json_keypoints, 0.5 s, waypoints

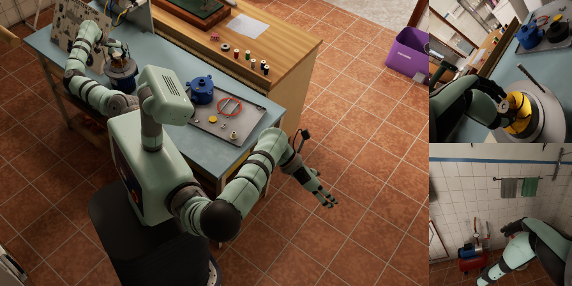R 369 -391 480, 68 -20 -71, -27 -96 2, 81, tips 13 -10 103, 18 89 104, 3 90 105. L 172 751 189, -2 -1 -100, -100 2 2, 31, tips 14 -18 105, 20 -61 105, 5 -61 105. Base. Camera -208 -745 1438, 32 53 -79, 86 -51 1
{"right": {"points": [287.3, -367.6, 565.4, 381.9, -343.0, 479.5, 355.2, -439.9, 481.2], "thumb": [12.6, -10.3, 103.3], "index": [17.8, 89.0, 104.3], "middle": [3.4, 89.7, 105.3]}, "left": {"points": [173.9, 751.3, 309.3, 146.7, 751.2, 189.7, 197.2, 750.1, 188.9], "thumb": [13.7, -17.8, 104.5], "index": [20.2, -61.0, 105.3], "middle": [4.8, -60.8, 105.0]}, "base": [0.0, 0.0, 0.000]}

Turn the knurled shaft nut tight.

{"right": {"points": [286.7, -368.1, 565.4, 381.2, -343.3, 479.4, 354.6, -440.3, 481.0]}, "left": {"points": [171.9, 751.4, 309.3, 157.8, 729.2, 189.5, 185.4, 772.2, 189.1], "thumb": [12.7, -17.8, 104.5], "index": [20.3, -61.1, 105.3], "middle": [4.8, -61.3, 104.9]}, "base": [-0.1, -0.1, 0.000]}
